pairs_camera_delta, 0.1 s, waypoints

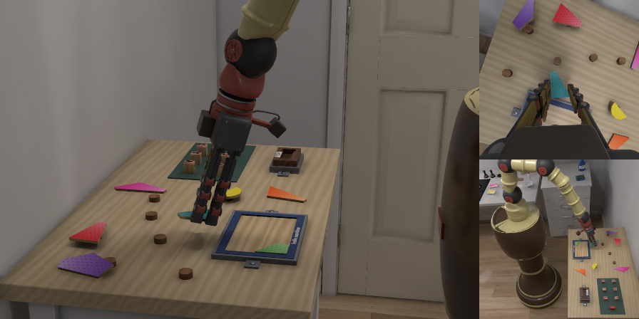R -61 79 1237, -28 89 35, -18 -41 90, 38. Base. Camera 533, -1 -95 -32

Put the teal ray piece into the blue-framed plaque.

position x=+26 y=-2 z=+9 rotation rx=+2.8 ry=-10.5 rz=-8.0 grip=-3 | base forward=+1 left=+0 turn_left=+0.0
